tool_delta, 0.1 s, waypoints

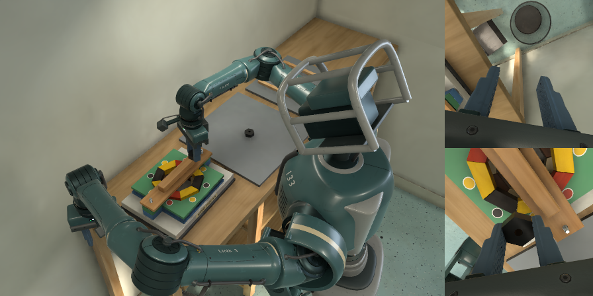R -83 958 956, 1 100 -1, -49 1 87, 31. L -295 939 642, 0 100 0, -97 0 -26, 44. Base. Camera 1139, 0 70 71, 100 0 0

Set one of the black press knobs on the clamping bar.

R561484501500500507470 L500500500500500500500 B500500500
